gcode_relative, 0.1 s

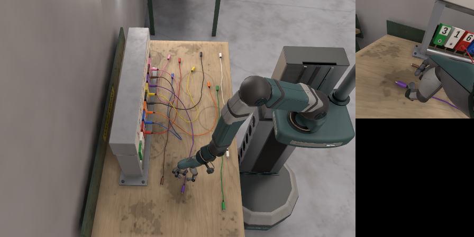R 254 -489 47, 44 -10 -89, -22 -98 0, 14, tips 18 27 107, 17 67 108, 7 44 75. Base. Camera 758 -496 1340, -54 -2 -84, -4 100 0

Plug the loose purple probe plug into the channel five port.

G91 G1 X0.9 Y-0.1 Z-1.1 A0.0 B0.0 C0.0 S14.1
